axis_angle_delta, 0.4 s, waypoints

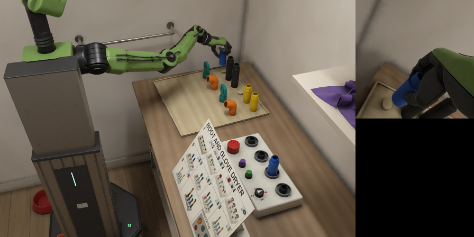R 416 -812 134, -3 -31 -95, 4 -95 31, 31, tips 15 23 124, 24 69 125, 6 68 124, -10 40 60. Base. Camera -1202 -262 1187, 73 -13 -67, -19 -98 -2

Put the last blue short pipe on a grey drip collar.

position: -4.3 2.2 5.2; rotation: 0.20 0.04 -0.98 17.0; gripper: 1.5; thumb: 0.5 4.0 -1.7; index: -0.3 -2.2 -0.8; middle: 0.0 -1.7 -0.7; ring: 0.0 0.1 -0.3
